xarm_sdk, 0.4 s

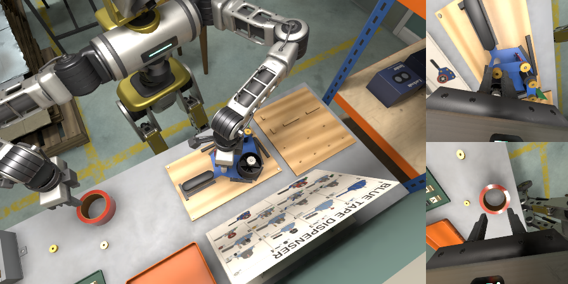R 264 -405 1005, 0 0 -100, -96 29 0, 44. L 421 -14 953, -1 -2 -100, -71 70 -1, 20. Base. Camera 653 -209 1659, -38 26 -89, 61 79 -3
right.set_servo_cartesian([264.3, -405.5, 1004.7, -179.9, -0.1, -106.7])
right.set_gripper_position(341)
left.set_servo_cartesian([421.1, -14.5, 953.0, -179.3, -1.2, -134.8])
left.set_gripper_position(152)
base.move(0.0, 0.0, 0.0)

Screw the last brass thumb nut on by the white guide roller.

right.set_servo_cartesian([264.2, -405.6, 1004.6, -179.9, -0.1, -106.7])
left.set_servo_cartesian([421.6, -14.2, 944.8, -179.4, -1.2, -134.8])
left.set_gripper_position(106)
